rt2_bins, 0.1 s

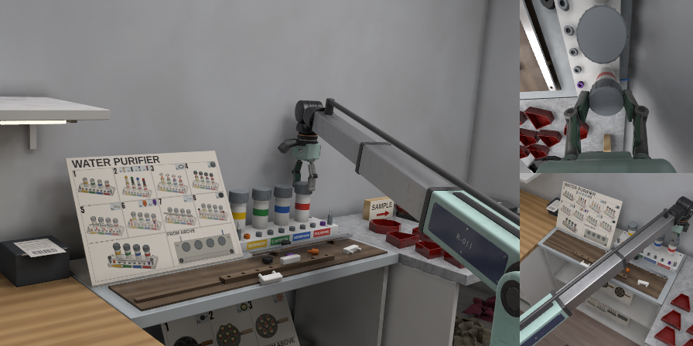R 992 -350 145, 0 0 -100, 100 -1 0, 54. Base. Camera -327 943 495, 75 -64 -17, -64 -77 6

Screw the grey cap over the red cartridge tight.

0 128 128 129 128 128 133 85 128 128 128
